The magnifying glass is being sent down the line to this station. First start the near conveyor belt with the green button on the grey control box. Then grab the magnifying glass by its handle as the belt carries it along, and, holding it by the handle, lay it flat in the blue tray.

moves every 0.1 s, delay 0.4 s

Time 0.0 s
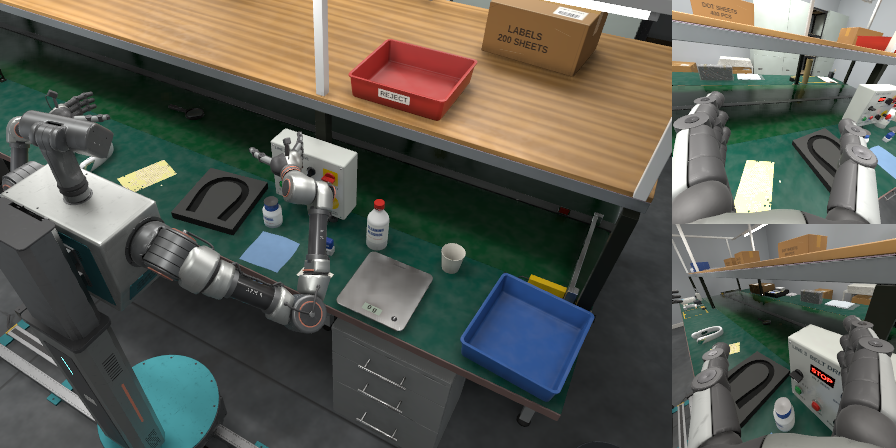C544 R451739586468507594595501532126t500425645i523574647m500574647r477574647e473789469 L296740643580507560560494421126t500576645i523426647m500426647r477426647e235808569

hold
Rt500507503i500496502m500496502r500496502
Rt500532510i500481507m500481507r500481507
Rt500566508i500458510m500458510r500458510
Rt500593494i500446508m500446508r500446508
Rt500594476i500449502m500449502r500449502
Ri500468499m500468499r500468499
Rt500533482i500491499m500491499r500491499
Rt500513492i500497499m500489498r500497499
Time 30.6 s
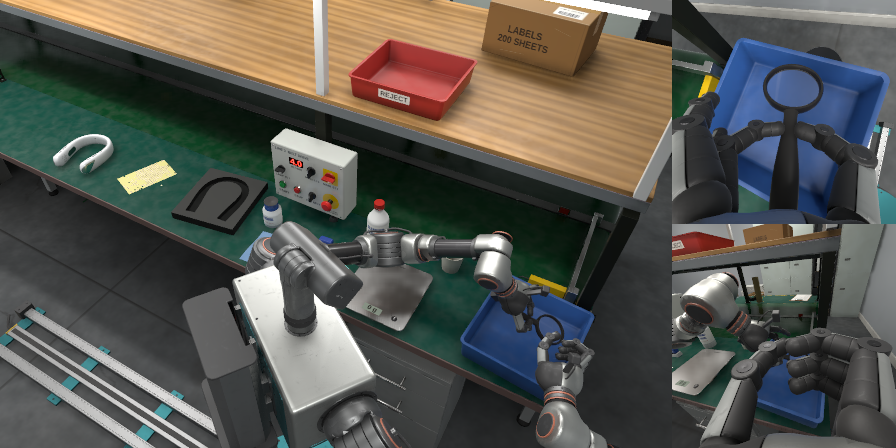C544 R618754424527507596596501473000t500500645i523511608m500511608r477511608e570800311 L627798470561579503475523406010t500520631i523422645m500493632r477423645e531783518

L499528500
L499526500
L500521500
L500519500e498503501
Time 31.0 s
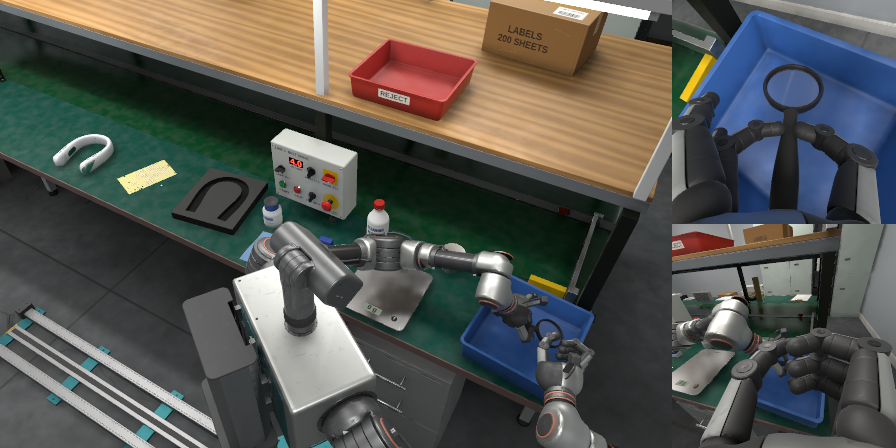C544 R618754424527507596596501473000t500500645i523511608m500511608r477511608e570800311 L630813473563577512489524403010t500520631i523422645m500493632r477423645e530785519

L500516500e499499502
L500513500e500498502
L499510500
L500507500
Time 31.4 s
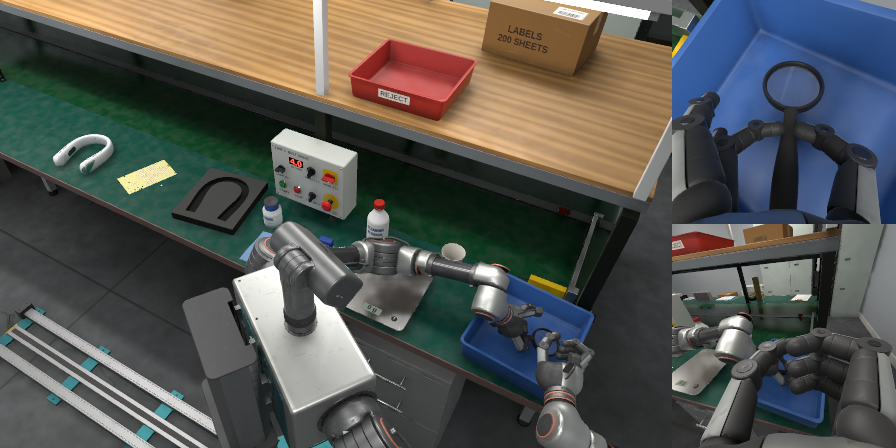C544 R618754424527507596596501473000t500500645i523511608m500511608r477511608e570800311 L630824473563577511489523403009t500520631i523422645m500493632r477423645e528789519

L500505500
Lt500480486i500500501m500531471
hold
L500503500
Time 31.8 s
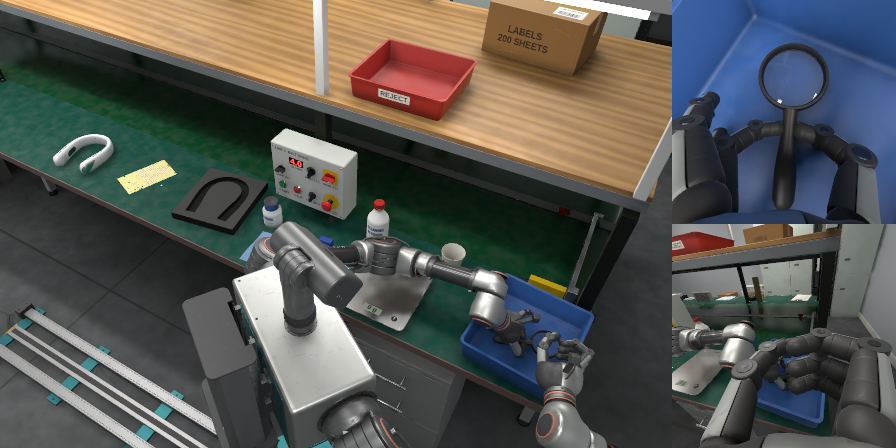C544 R618754424527507596596501473000t500500645i523511608m500511608r477511608e570800311 L630829473564576511489523403009t500519630i523422645m500492633r477423645e528789519

Lt500485492i500501500m500526479
Lt500495497m500510494
Lt500501500i500499499m500500501
Lt500501500m500499500
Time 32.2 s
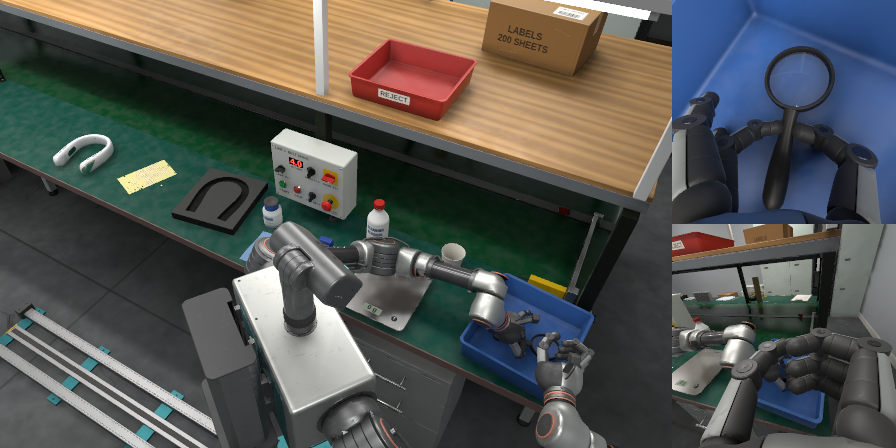C544 R618754424527507596596501473000t500500645i523511608m500511608r477511608e570800311 L630829473564576511489523403009t500518629i523421645m500492634r477423645e528789519

Lt500502500m500498500
Lt500503500m500497500
Lt500506500i500493497m500492499r500493497
Lt500509501i500485492m500485497r500484492
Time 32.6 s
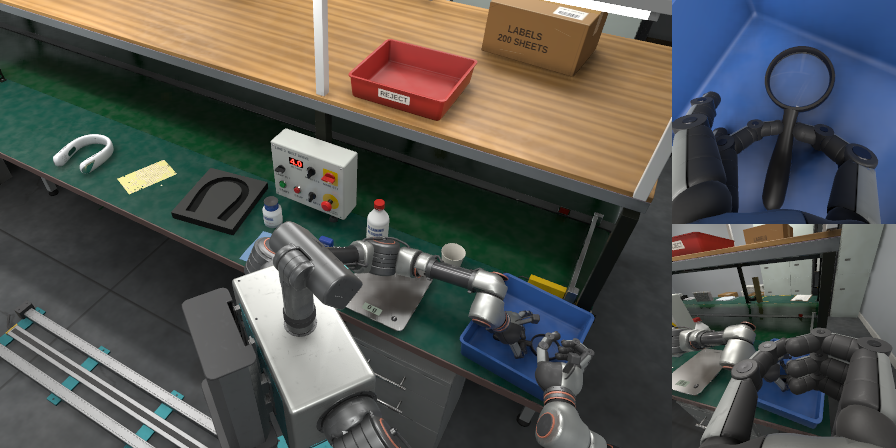C544 R618754424527507596596501473000t500500645i523511608m500511608r477511608e570800311 L630829473563576511489523403010t500519628i523422645m500492634r477423645e528789519

Lt500510500i500484490m500484496r500485492
Lt500506501i500487491m500490498r500484490
Lt500501500i500489491m500496499r500488491
Lt500498500i500492494r500491493
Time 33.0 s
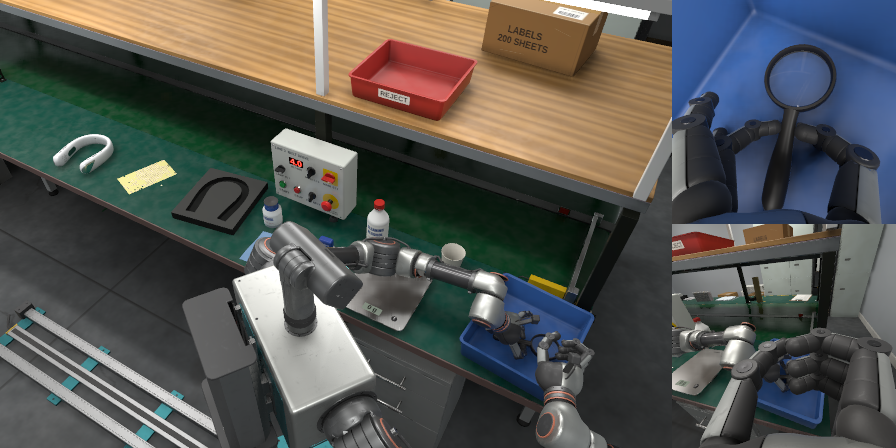C544 R618754424527507596596501473000t500500645i523511608m500511608r477511608e570800311 L630830473563577511489523403018t500522628i523418643m500487633r477420644e528789519

Lr500495495
Li500497498
L500499500t500502501i500499499m500497500
L500492500r500498499
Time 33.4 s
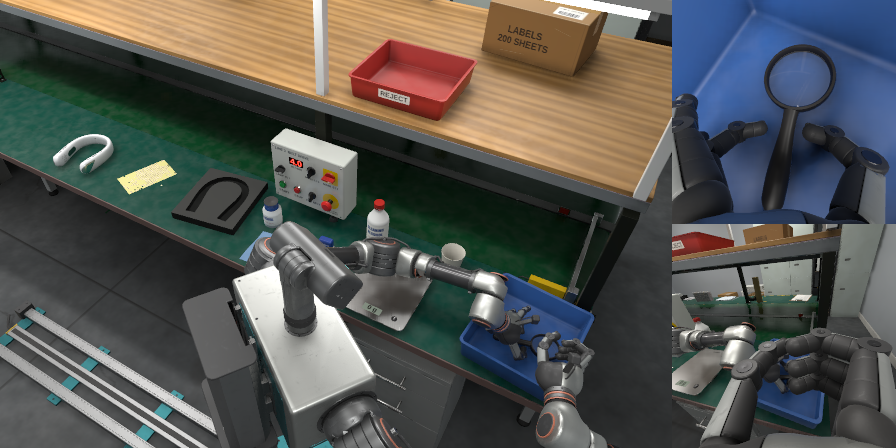C544 R618754424527507596596501473000t500500645i523511608m500511608r477511608e570800311 L630830473563577511489523403036t500529629i523402633m500475631r477402633e528789519

L500484500r500499500
L499476500i500497498
L498468499t500501500
L495461497i500497497
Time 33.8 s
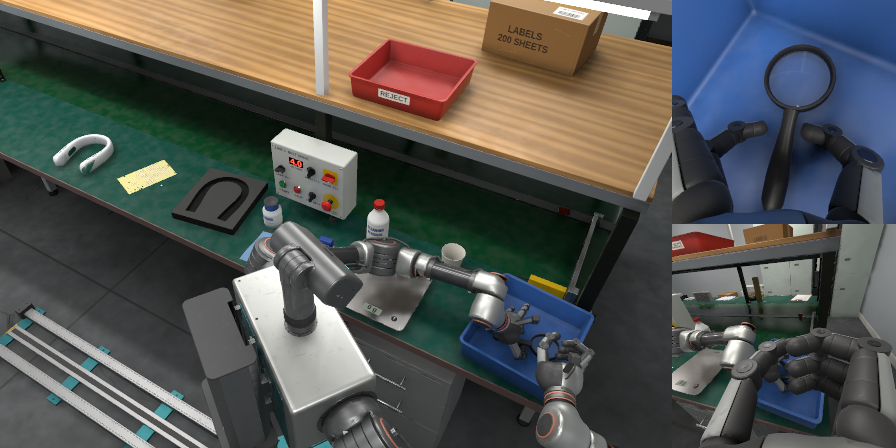C544 R618754424527507596596501473000t500500645i523511608m500511608r477511608e570800311 L630829473563577511489523403036t500528629i523398630m500474631r477398629e528788519

L491457496i500499499
L485457494e503483506
L481458493e503484505
L479459492e503483505
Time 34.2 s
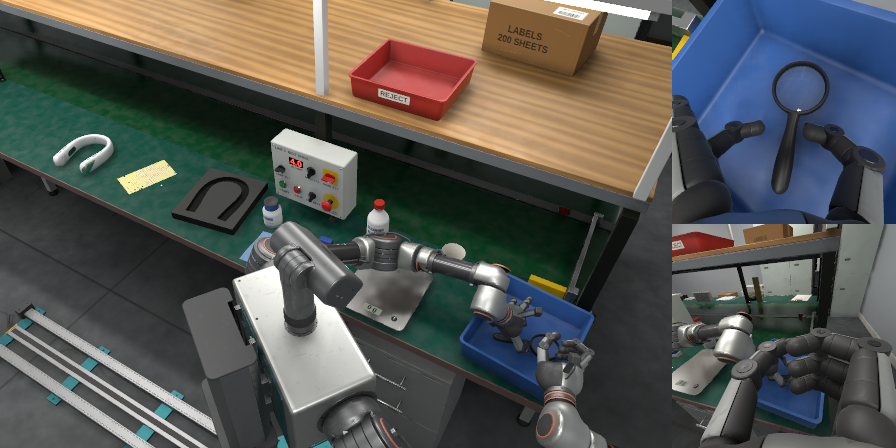C544 R618754424527507596596501473000t500500645i523511608m500511608r477511608e570800311 L629817473563576511489523403040t500529629i523398629m500472631r477397629e530782521

L479460492e504482503
L482465492e504483501
L485472494e504486499
L491484496
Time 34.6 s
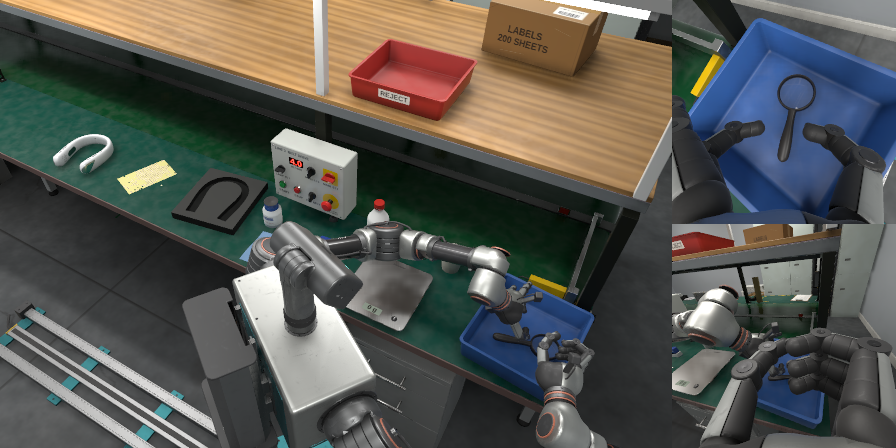C544 R618754424527507596596501473000t500500645i523511608m500511608r477511608e570800311 L622798470564576511489523403040t500529629i523397629m500472631r477398629e531774524

hold
hold
hold
hold
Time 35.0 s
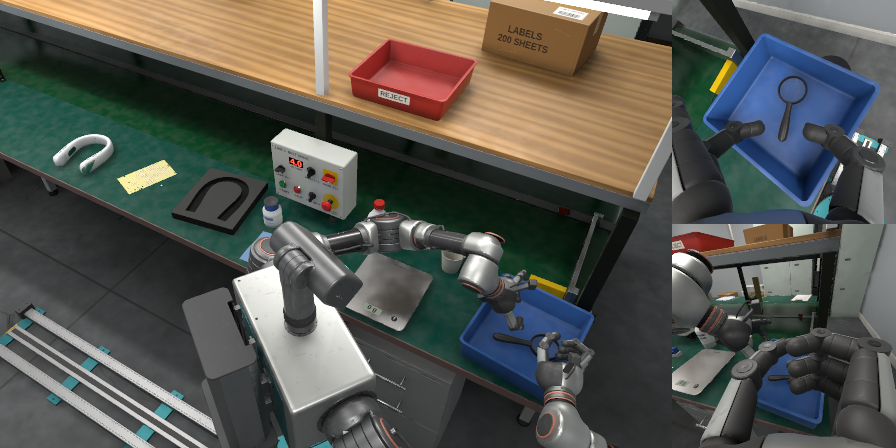C544 R618754424527507596596501473000t500500645i523511608m500511608r477511608e570800311 L615784467564576511489523403040t500529629i523397629m500472631r477398629e533769524

hold
hold
hold
hold
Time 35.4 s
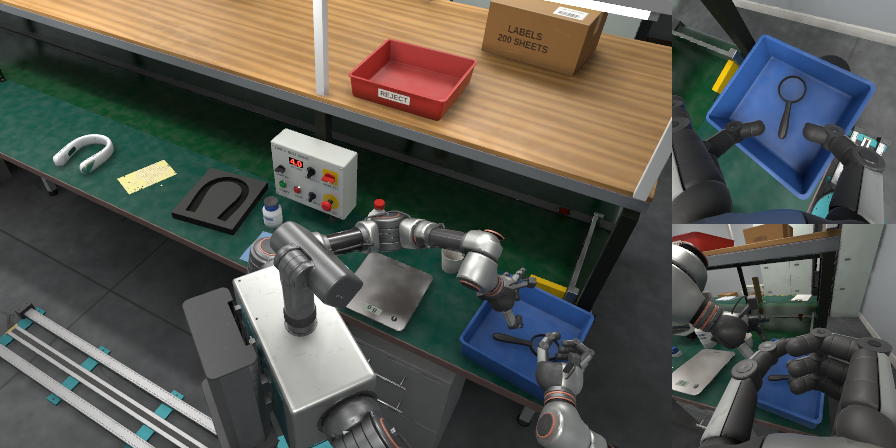C544 R618754424527507596596501473000t500500645i523511608m500511608r477511608e570800311 L615784467563577511489523403040t500529629i523397629m500472631r477398629e533769524

hold
hold
hold
hold
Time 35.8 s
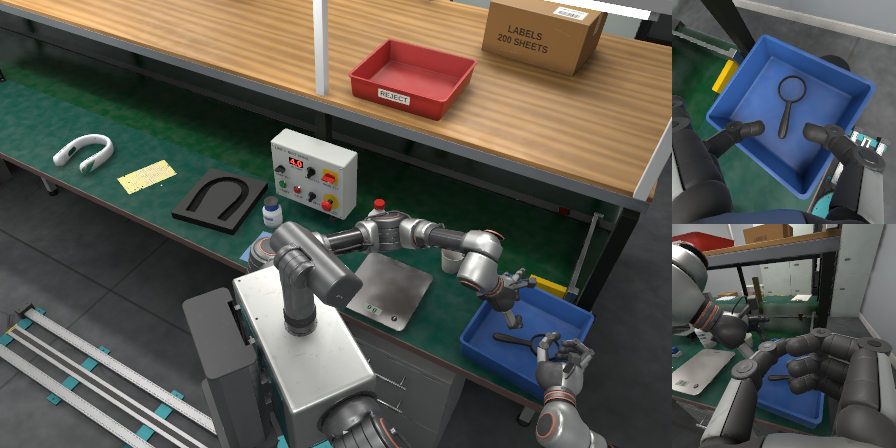C544 R618754424527507596596501473000t500500645i523511608m500511608r477511608e570800311 L615784467563577511489523403040t500529629i523397629m500472631r477398629e533769524

hold
hold
hold
hold
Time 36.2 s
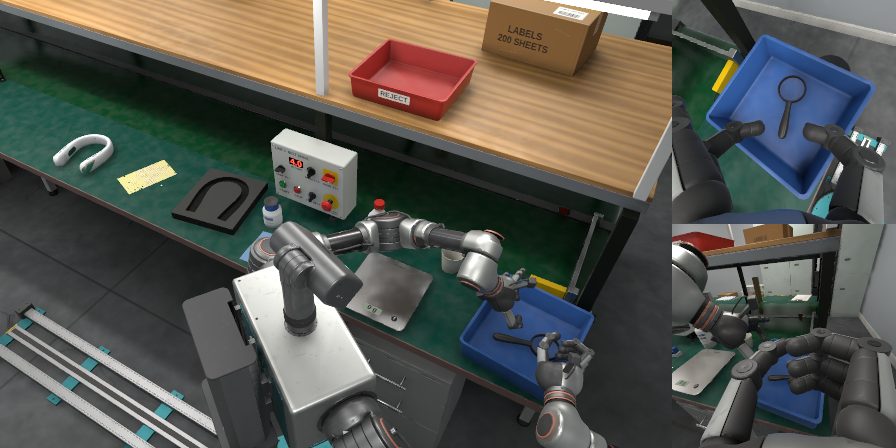C544 R618754424527507596596501473000t500500645i523511608m500511608r477511608e570800311 L615784467563577511489523403040t500529629i523397629m500472631r477398629e533769524

hold
hold
hold
hold
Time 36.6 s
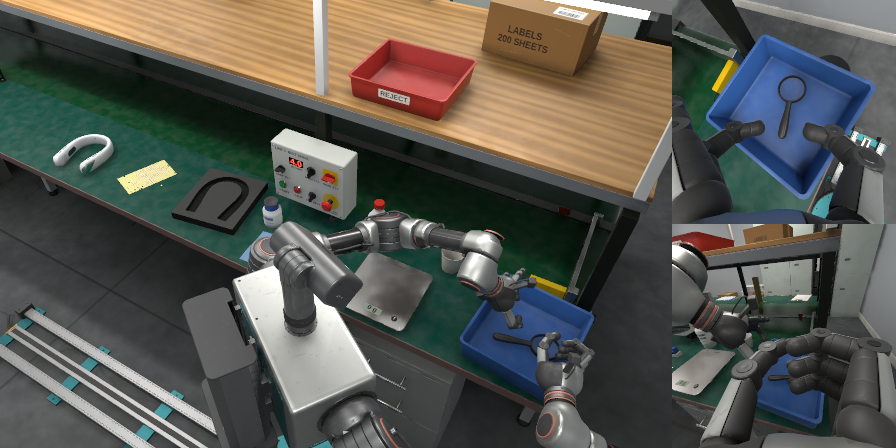C544 R618754424527507596596501473000t500500645i523511608m500511608r477511608e570800311 L615784467563577511489523403040t500529629i523397629m500472631r477398629e533769524

done
